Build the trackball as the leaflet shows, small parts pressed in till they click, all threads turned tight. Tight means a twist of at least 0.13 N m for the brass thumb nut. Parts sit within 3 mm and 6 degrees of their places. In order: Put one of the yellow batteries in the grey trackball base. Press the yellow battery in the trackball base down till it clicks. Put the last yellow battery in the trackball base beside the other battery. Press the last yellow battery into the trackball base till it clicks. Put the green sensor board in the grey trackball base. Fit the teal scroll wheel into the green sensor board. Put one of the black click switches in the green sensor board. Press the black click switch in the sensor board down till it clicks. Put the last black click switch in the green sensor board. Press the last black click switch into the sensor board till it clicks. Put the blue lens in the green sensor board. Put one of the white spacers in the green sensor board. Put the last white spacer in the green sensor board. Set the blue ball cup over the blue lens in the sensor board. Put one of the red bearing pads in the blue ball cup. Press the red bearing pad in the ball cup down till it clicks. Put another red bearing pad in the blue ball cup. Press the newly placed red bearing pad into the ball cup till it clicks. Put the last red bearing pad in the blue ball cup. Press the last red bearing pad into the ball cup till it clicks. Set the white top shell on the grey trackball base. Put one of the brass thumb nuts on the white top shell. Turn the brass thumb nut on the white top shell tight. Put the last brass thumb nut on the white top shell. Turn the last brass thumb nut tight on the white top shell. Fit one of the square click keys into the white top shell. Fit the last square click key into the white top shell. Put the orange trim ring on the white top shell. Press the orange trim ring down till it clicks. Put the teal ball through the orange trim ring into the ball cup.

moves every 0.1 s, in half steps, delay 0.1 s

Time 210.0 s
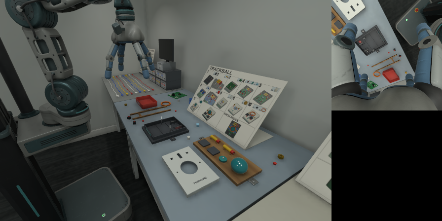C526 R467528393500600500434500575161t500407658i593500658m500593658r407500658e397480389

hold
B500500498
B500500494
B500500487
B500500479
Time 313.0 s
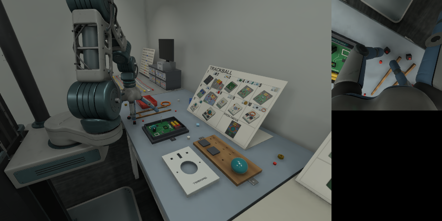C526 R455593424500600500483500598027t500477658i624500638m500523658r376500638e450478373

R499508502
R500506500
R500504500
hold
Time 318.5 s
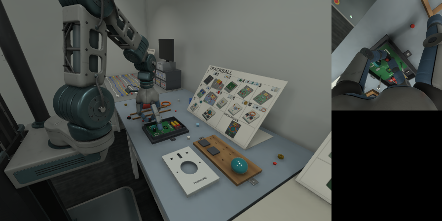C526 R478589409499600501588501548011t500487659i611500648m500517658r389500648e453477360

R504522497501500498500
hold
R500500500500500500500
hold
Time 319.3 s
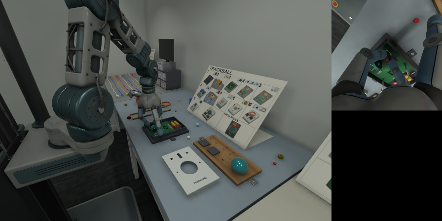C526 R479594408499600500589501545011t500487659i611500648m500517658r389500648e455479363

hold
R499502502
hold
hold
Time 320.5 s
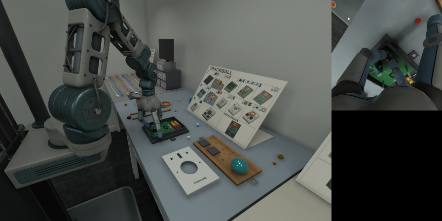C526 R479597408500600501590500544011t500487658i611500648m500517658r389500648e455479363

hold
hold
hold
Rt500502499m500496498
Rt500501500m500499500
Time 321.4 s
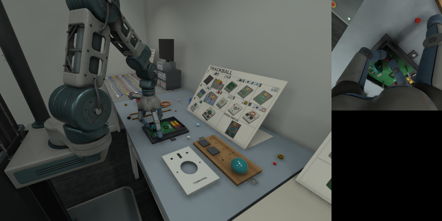C526 R479597408500600501590500544015t500486658i611500648m500520659r389500648e455479363

Rt500492500i510500492m500499499r490500493
Ri508500493r492500493
R496496498i506500495
R496488498t500493503r497500497
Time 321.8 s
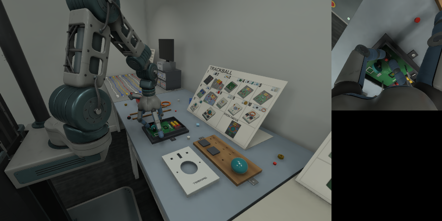C526 R479597408500600501590499544019t500483655i621500640m500520658r378500640e455479363

R496482498m500499500
R498482499t500495503
R500486500t500499501
Rt500503500
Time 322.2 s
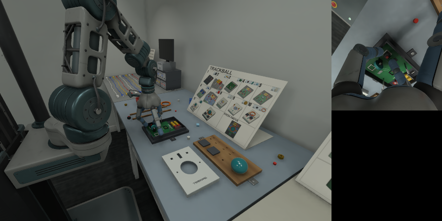C526 R479593408500600501590500544024t500476659i624500638m500519657r376500639e454478361

Rt500505499
hold
R500498500
Rt500506500m500495500
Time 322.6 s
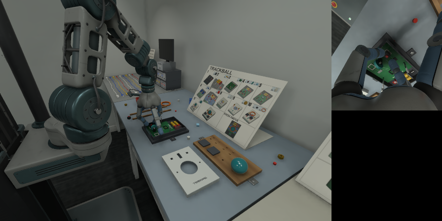C526 R479593408500600501590500544020t500481658i624500638m500519657r376500639e454478361

hold
Rt500506500m500495500
Rt500506500m500495500
Rt500506500m500495500
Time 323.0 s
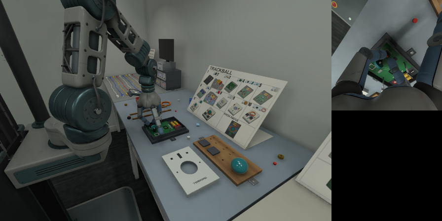C526 R479593408500600501590500544008t500487658i624500638m500514658r376500639e454478361

Rt500506500m500495500
Rm500495500
Rt500502499m500498499
Rt500510494i498500502m500486492r501500501
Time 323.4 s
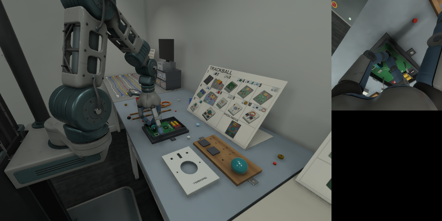C526 R479593408500600501590500544000t500493658i624500638m500510658r376500639e454478361

Rt500514492i493500506m500480488r506500506
Rt500507497m500490495r507500506
Rt500502499i493500505m500496498r508500506
Ri493500505r505500504
Ri493500505r504500503
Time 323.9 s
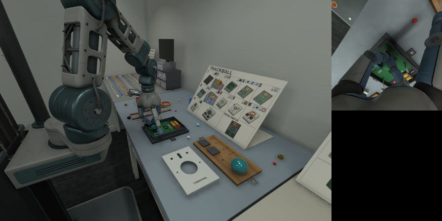C526 R479593408500600501590500544000t500494658i617500644m500509658r383500644e454478361

R500504500m500496497r504500503
R502510501498500499500t500502498r502500501
R502514501i499500500
R502516501i501500500r501500500
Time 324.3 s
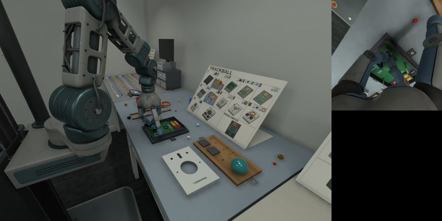C526 R479594408500600501590500544000t500494657i610500649m500509657r388500648e454478362

R500518500t500504498i503500498m500493497r499500499
R500524500t500506497i504500497m500492496r498500498
R502524501i504500497m500490495r497500498
Rt500507497i505500496m500489495
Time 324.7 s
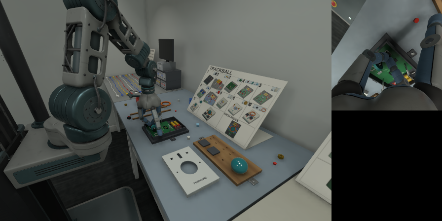C526 R479594408500600501590499544000t500494656i613500647m500508656r387500647e455479363

R502524501t500508497m500487494
Rt500509496m500486493r500500501
Rt500511495m500485492r501500501
R502516501t500508496i501500499m500487493r501500500
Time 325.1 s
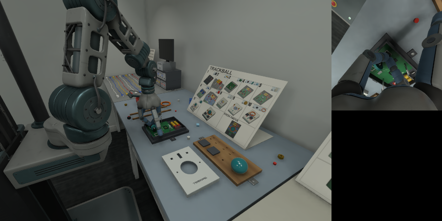C526 R479594408500600501590499544000t500494656i618500644m500508656r385500646e455479363

R502500501t500498499i503500497m500498497r496500497
R495484504499496502500t500487501i505500495m500510501r491500493
R484468514500492500500t500484501i505500495m500514501r491500492
R466470530500482500500
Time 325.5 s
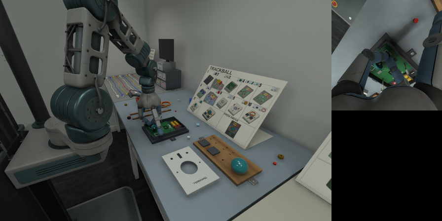C526 R479593409500600500589500545000t500490656i620500642m500510656r382500643e454478362

R447486549500472500500i502500498
R434500565500466500500
R425504569500462500500
R423504568500460500500
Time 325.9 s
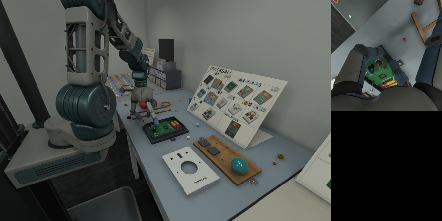C526 R468589418500600500579500561025t500478657i624500639m500522657r376500638e452477365

R423506568500460500500
R429506566502462501500
R434506560502464501500
R448512547500472500500
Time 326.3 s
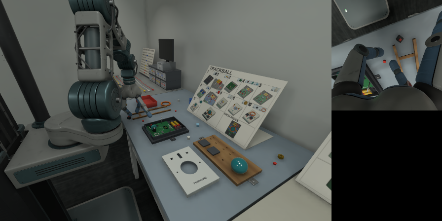C526 R452590432500600500558500581026t500478658i624500638m500522657r376500638e450479377

R467522528500484500500e489516535
R487522511502494501500
R497512501
hold
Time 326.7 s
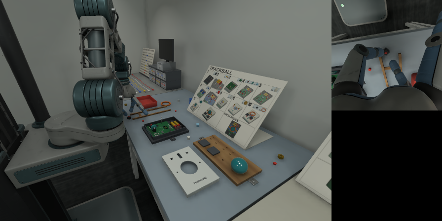C526 R444594439500600500546500589026t500478658i624500638m500522657r376500638e448482385

hold
hold
R501514498499498502500
R500526496
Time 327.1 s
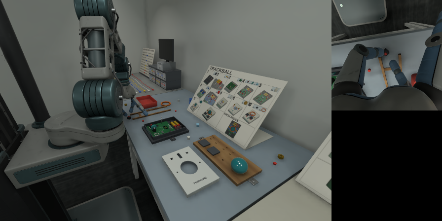C526 R444595439500600501547500589026t500478658i624500638m500522657r376500638e448482385

R500530496
R499526497
R501516498
hold
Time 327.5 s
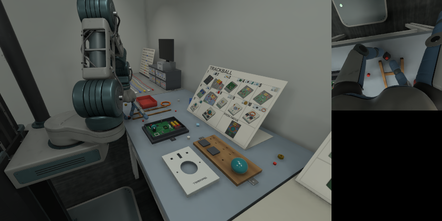C526 R444600438499600500546500589026t500478658i624500638m500522657r376500638e448483388

hold
hold
Rt500505500m500495500
hold
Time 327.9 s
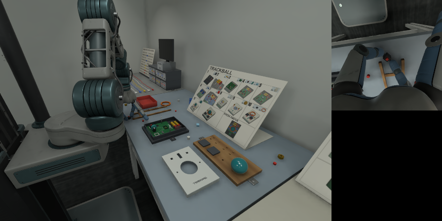C526 R444601438499600500546500589026t500478658i624500638m500522657r376500638e448484388

Rt500505500m500495500
Rt500505500m500495500
Rt500505500m500495500
Rt500505500m500495500
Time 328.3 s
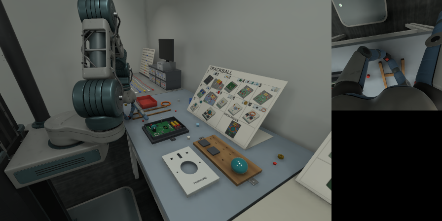C526 R444601438499600500546500589013t500484658i624500638m500516658r376500638e448484388

Rt500503498i499500500m500496497r501500501
Ri497500503m500495497r503500503
Ri495500505r505500504
Ri493500505r505500504
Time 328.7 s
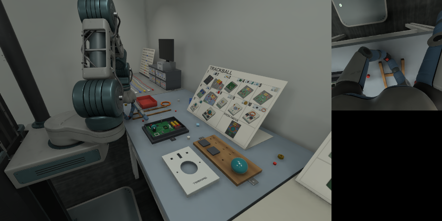C526 R444601438499600500546500589012t500485657i622500640m500516658r378500640e448484388

Ri495500504r504500503
Ri496500503r506500505
Ri495500504r506500505
hold
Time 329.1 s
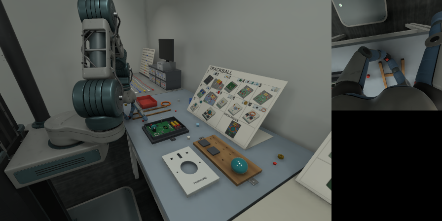C526 R444601438499600500546500589012t500485657i616500645m500516658r384500645e448484388

Rr501500500
R500498500r498500498
R500496500r499500499
R500492500r502500501
